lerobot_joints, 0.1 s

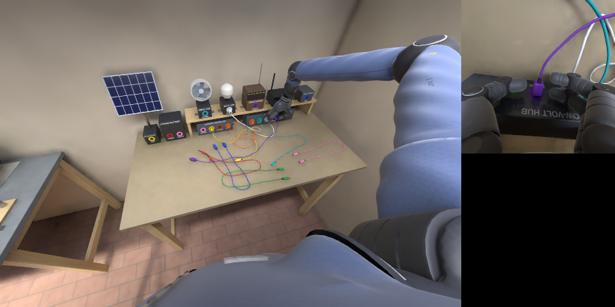R joints 101 51 -124 76 -57 9 22, 902 -560 894, 18 3 -98, -10 100 1, 39, tips 0 -31 158, 15 29 160, -15 31 160. Torso joints 749. Base. Head -15 49. Camera 133 -29 1561, 63 -16 -76, -26 -97 0
{"j1.pos": 101.1, "j2.pos": 51.5, "j3.pos": -123.8, "j4.pos": 76.5, "j5.pos": -56.6, "j6.pos": 8.7, "j7.pos": 21.9, "grip.pos": 25, "thumb_x.pos": 0.0, "thumb_y.pos": -30.9, "thumb_z.pos": 158.4, "index_x.pos": 15.2, "index_y.pos": 29.0, "index_z.pos": 159.9, "middle_x.pos": -15.2, "middle_y.pos": 31.3, "middle_z.pos": 159.7, "t1.pos": 748.9, "forward.pos": 0.0, "left.pos": 0.0, "turn_left.pos": 0.0, "pan.pos": -14.9, "tilt.pos": 49.0}

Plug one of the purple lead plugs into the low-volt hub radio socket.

{"j1.pos": 102.8, "j2.pos": 52.8, "j3.pos": -123.5, "j4.pos": 78.8, "j5.pos": -58.3, "j6.pos": 8.1, "j7.pos": 22.3, "grip.pos": 24, "thumb_x.pos": 0.0, "thumb_y.pos": -29.5, "thumb_z.pos": 158.7, "index_x.pos": 15.2, "index_y.pos": 28.6, "index_z.pos": 159.7, "middle_x.pos": -15.2, "middle_y.pos": 30.3, "middle_z.pos": 159.7, "t1.pos": 749.0, "forward.pos": -0.1, "left.pos": 0.0, "turn_left.pos": 0.0, "pan.pos": -14.9, "tilt.pos": 49.0}
